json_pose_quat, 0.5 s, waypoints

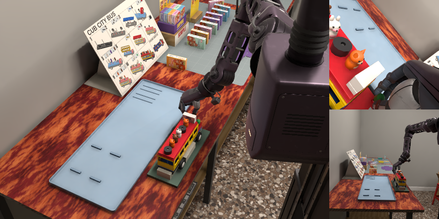R 255 -390 95, -1 0 -100, 99 -11 -1, 7, tips 12 29 105, 21 48 106, 5 48 105, -9 34 50, -18 34 46. Base. Camera 244 605 987, 7 -75 -66, -99 -10 0
{"arm": {"position": [0.255, -0.390, 0.095], "rotation": [0.002, -0.744, -0.668, 0.004], "gripper": 0.007, "thumb": [0.012, 0.029, 0.105], "index": [0.021, 0.048, 0.106], "middle": [0.005, 0.048, 0.105], "ring": [-0.009, 0.034, 0.050], "little": [-0.018, 0.034, 0.046]}, "base": [0.000, 0.000, 0.000]}

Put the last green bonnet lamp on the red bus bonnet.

{"arm": {"position": [0.254, -0.390, 0.089], "rotation": [0.003, -0.744, -0.668, 0.003], "gripper": 0.000, "thumb": [0.013, 0.037, 0.103], "index": [0.019, 0.042, 0.104], "middle": [0.006, 0.047, 0.105], "ring": [-0.009, 0.035, 0.050]}}
